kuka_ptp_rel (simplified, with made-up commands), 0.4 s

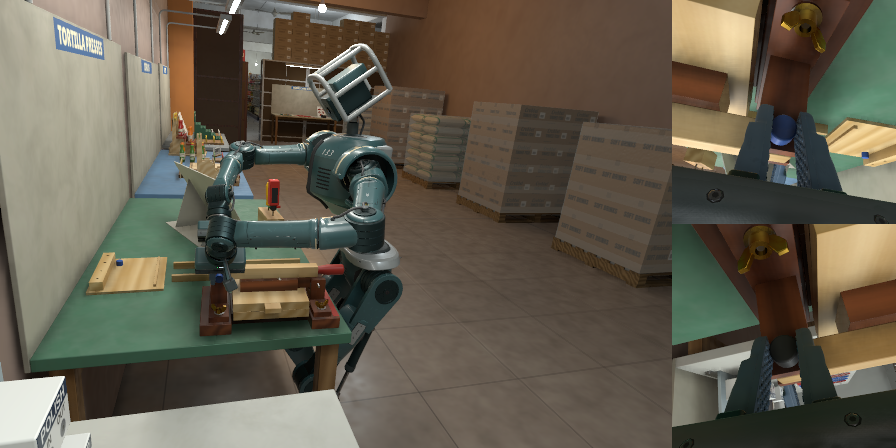R joints 89 -3 -105 74 -73 35 161, 447 222 924, 2 66 -75, -100 4 1, 21. L joints 61 71 -68 89 -61 75 99, 449 317 924, 0 -62 -78, 100 -1 1, 18. Torso joints 392. Base. Camera 486 1336 1387, -29 -91 -29, -96 28 8

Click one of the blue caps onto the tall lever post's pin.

R: PTP_REL {A1 0.41, A2 1.56, A3 -0.35, A4 1.96, A5 -0.33, A6 -0.45, A7 0.44}
R: GRIP(10.9)
L: PTP_REL {A1 -0.19, A2 0.50, A3 0.32, A4 -1.99, A5 0.68, A6 1.34, A7 -2.16}
L: GRIP(9.9)
